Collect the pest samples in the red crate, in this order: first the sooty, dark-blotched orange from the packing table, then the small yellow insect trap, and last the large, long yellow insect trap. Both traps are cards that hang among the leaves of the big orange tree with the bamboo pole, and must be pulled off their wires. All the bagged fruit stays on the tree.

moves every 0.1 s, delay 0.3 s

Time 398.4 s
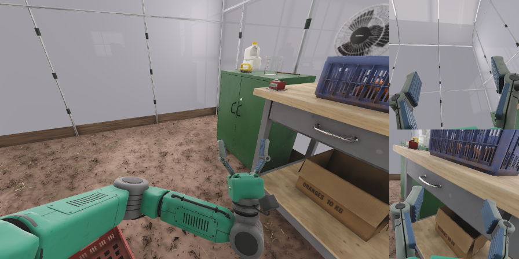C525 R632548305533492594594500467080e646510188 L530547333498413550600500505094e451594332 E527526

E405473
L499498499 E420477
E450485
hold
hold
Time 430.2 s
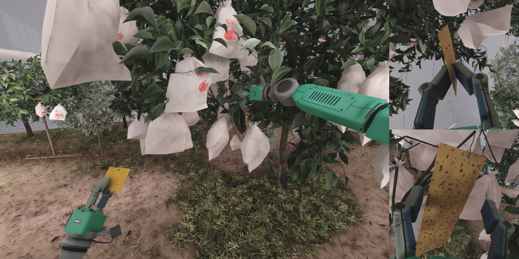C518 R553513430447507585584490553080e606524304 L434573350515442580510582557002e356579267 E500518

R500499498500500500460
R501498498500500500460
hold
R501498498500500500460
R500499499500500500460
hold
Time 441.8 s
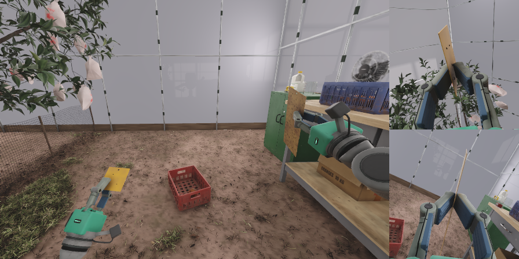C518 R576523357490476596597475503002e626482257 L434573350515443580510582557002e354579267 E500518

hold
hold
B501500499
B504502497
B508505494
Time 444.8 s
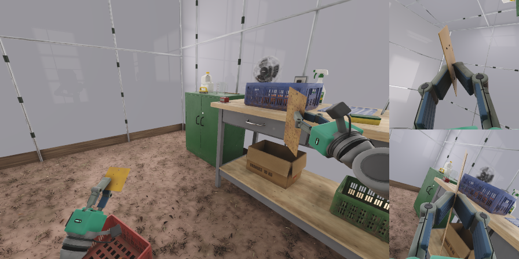C518 R576522357490476596597475503002e626482258 L435573350515442580510582557002e355579273 E500518

B557528457
B554527459
B551525461
B547523463
B544522466
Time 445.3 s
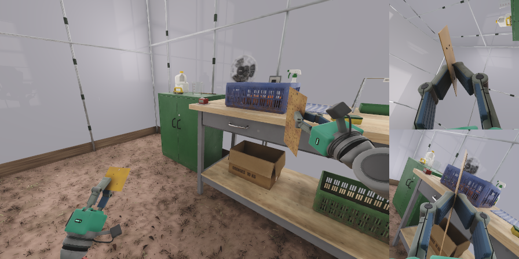C518 R576522357490476596597475503002e627482258 L435573350515442580510582557002e355579272 E500518

L501498499 B539520470
B535518473
B530515476
B526513480
B521511484
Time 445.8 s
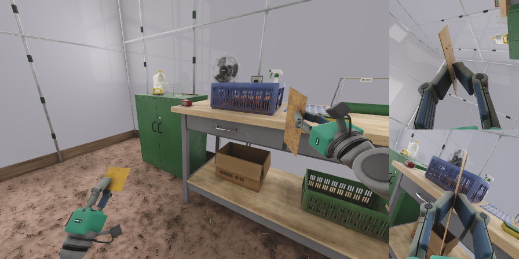C518 R576523357490476596597475503002e627482257 L435573350515442580510582557002e356579270 E500518

B516508488
B510506491
B505503495
hold
hold
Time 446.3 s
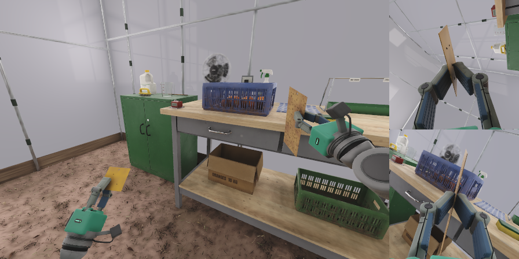C518 R576522357490476596597475503002e627482257 L435573350515442580510582557002e356579268 E500518

hold
hold
hold
L496509498497498499500
L490521496493497497500
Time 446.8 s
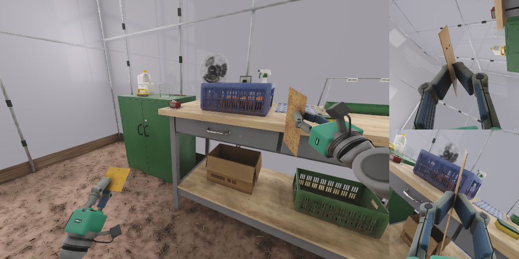C518 R576522357490475596597475503002e627482257 L434573350515442580510582557002e356579267 E500518

L483534493489495496500
L479543492486493495500
L477548491484492494500e497510486
L476548490484492494500
L476547488484492494500
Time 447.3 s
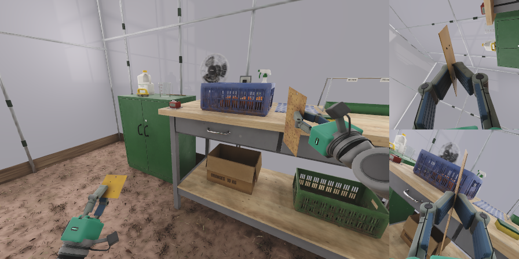C518 R576523357490476596597475503002e627482257 L429584348508452588511588547002e354581263 E500518

L475546487484492494500
L475545485483492494500
L475544483483492494500e496504486
L475544481484492494500
L474543480484492494500
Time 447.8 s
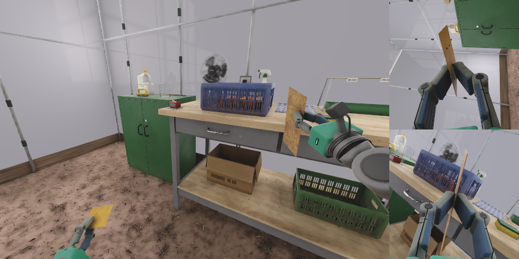C518 R576523357490476596597475503002e627482257 L416610343491480598516596521002e352584256 E500518

L474541479484492494500
L474540477484492494500
L474540474483492494500
L474538473483492494500
L473537471483492494500e494494486
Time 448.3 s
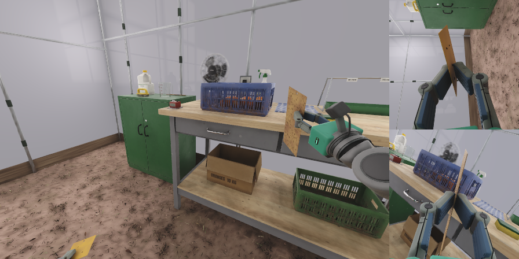C518 R576522357490476596597475503002e627482257 L402634332476512596526596495002e349583249 E500518

L473536470484492494500e494494486
L473535468484492494500e494492487
L473533468484492494500
L473532467484492494500
L473532465484492494500
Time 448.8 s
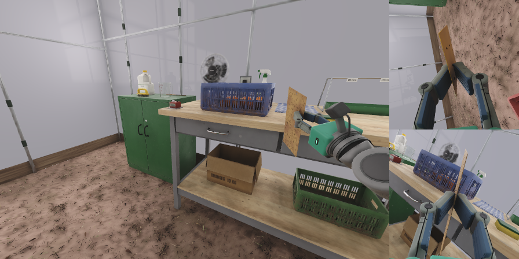C518 R576522358490475596597475503002e627482257 L387655317466543584539588471002e346579242 E500518

L473531464484492494500
L472531464484493494500
L473531465484493494500
L473530464484492494500
L474529465484492494500
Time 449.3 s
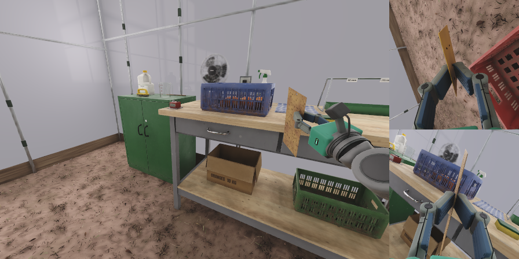C518 R576523358490476596597475503002e627482257 L372674299461568562553571454002e343574238 E500518

L475528467485493495500
L482520476489495496500
L489512484492497497500
L494505492496498499500
hold
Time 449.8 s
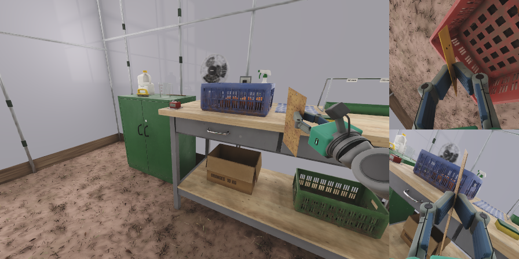C518 R576523358490476596597475503002e627482257 L358691281463586535566551445002e342572236 E500518

hold
hold
hold
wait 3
L498507501e502508499
L496518501
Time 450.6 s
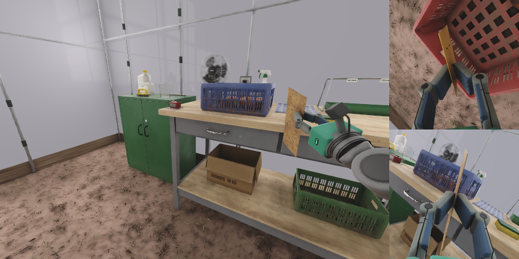C518 R576523358490476596597475503002e627483257 L356693278463588530568547444002e342572236 E500518

L493530500
L492537501
L493541501
L495541501
L497541499
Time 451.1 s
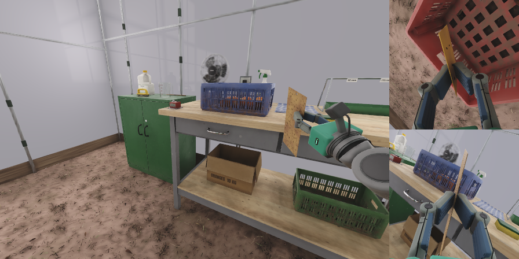C518 R576523358490476596597475503002e627482257 L353706279463588530568547444002e346581239 E500518

L498540499e522535504
L499540500e524535503
L500539500e527535504
L501537500e530535504
L500534499e532533502
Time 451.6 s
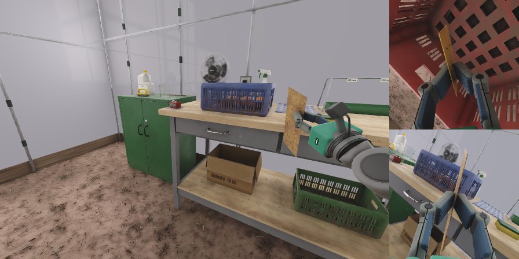C518 R576522358490476596597475503002e627482257 L351729279464588530568547444002e357600242 E500518

L501528499e530528501
L501521500500500500500
L500513500
L500507500
L499502499
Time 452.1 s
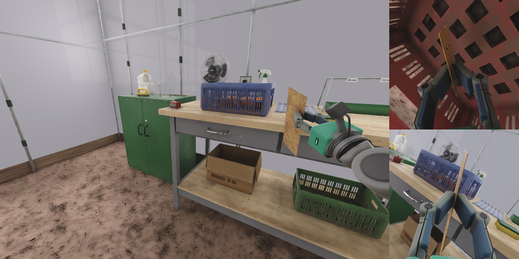C518 R576522358490476596597475503002e627482257 L352747279464588530568547444002e373616243 E500518

hold
hold
L500498500
L500498500500500500524
hold
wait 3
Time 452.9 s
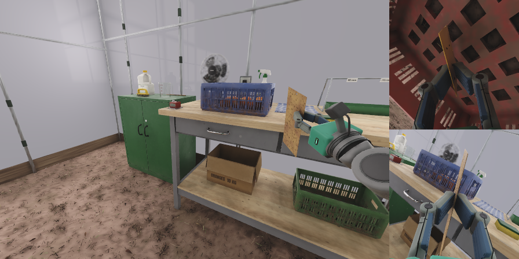C518 R576522358490476596597475503002e627482257 L351749279464588530569547444002e376619243 E500518

hold
hold
hold
R503510497498500499500 L503490497
R505523495495500497500 L507480495
R508537493492500495500 L509467492
